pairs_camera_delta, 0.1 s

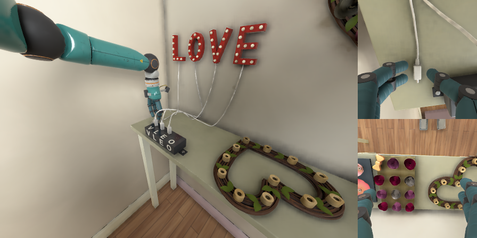R 329 53 45, 0 87 48, -78 -30 55, 126, tips 0 -75 146, 12 74 147, -12 74 147. L -110 -19 593, 3 87 49, 56 39 -73, 28, tips 0 23 145, 12 -22 147, -12 -22 146. Base. Head 39 29. Camera 310, 0 -87 -48

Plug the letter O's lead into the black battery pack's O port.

R: position x=+0 y=+0 z=+0 | L: position x=+0 y=+1 z=+1 rotation rx=-0.5 ry=-0.5 rz=+0.9 grip=+1 thumb thumb_x=+0 thumb_y=+0 thumb_z=+0 index index_x=+0 index_y=+0 index_z=+0 middle middle_x=+0 middle_y=+0 middle_z=+0 | base forward=+0 left=+0 turn_left=+0.0
